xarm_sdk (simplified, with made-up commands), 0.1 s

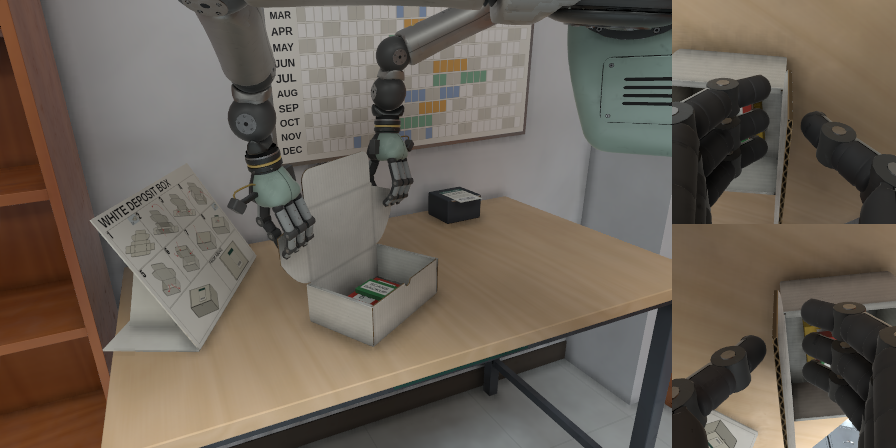R 573 -168 187, -4 15 -99, -100 1 4, 23, tips 0 -21 145, 23 20 146, 0 20 146, -23 19 146. L 576 150 187, -4 -17 -98, 100 -2 -4, 20, tips 0 20 145, 23 -17 146, 0 -17 146, -23 -18 147. Base. Camera -8 697 511, 61 -71 -35, -77 -63 -6
right.set_servo_cartesian([573.4, -167.6, 186.8, 177.8, 8.9, -90.7])
right.set_gripper_position(154)
right.move_thumb(0.0, -21.0, 144.6)
right.move_index(23.0, 19.7, 146.4)
right.move_middle(0.0, 19.6, 146.3)
right.move_ring(-23.0, 19.0, 146.4)
left.set_servo_cartesian([575.8, 150.4, 187.3, -177.9, 10.0, 89.4])
left.set_gripper_position(135)
left.move_thumb(0.0, 20.4, 144.6)
left.move_index(23.0, -17.5, 146.5)
left.move_middle(0.0, -17.4, 146.4)
left.move_ring(-23.0, -17.6, 146.6)
base.move(0.0, 0.0, 0.0)

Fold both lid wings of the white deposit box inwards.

right.set_servo_cartesian([573.6, -168.5, 185.9, 177.8, 8.9, -90.7])
right.set_gripper_position(90)
right.move_thumb(0.0, -12.0, 141.6)
right.move_index(23.0, 14.7, 145.4)
right.move_middle(0.0, 15.6, 145.3)
right.move_ring(-23.0, 15.0, 145.4)
left.set_servo_cartesian([576.2, 150.4, 185.9, -178.0, 10.0, 89.5])
left.set_gripper_position(102)
left.move_thumb(0.0, 18.4, 144.6)
left.move_index(23.0, -16.5, 146.5)
left.move_middle(0.0, -16.4, 146.4)
left.move_ring(-23.0, -16.6, 146.6)
base.move(-0.1, 0.1, 0.0)
